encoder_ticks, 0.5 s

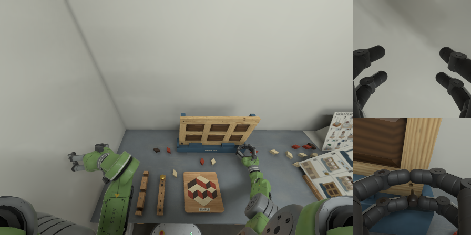R joints 48 -7 56 3 139 -68 -40, 567 -459 99, 100 -1 1, -1 -98 21, 0, tips 18 -8 130, 18 5 130, -18 14 130, -18 -13 130. L joints -13 -50 58 123 -24 -120 -32, 358 364 370, 39 83 -40, -70 55 45, 66, tips 19 41 146, 18 -41 147, -18 -41 146, -18 41 146. Torso joints 838. Base. Head 0 45. Camera 113 -1 827, 71 0 -71, 0 -100 0
2590,1974,2682,2081,3627,1275,1588,0,18,-8,130,18,5,130,-18,14,130,-18,-13,130,1901,1480,2713,3450,1779,686,1689,66,19,41,146,18,-41,147,-18,-41,146,-18,41,146,838,0,0,2048,2047,2560

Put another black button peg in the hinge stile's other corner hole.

2587,1969,2687,2082,3628,1279,1586,0,18,-6,130,18,2,129,-18,11,129,-18,-11,129,1901,1479,2713,3450,1779,686,1689,66,19,41,146,18,-41,147,-18,-41,146,-18,41,146,838,0,0,2048,2048,2560
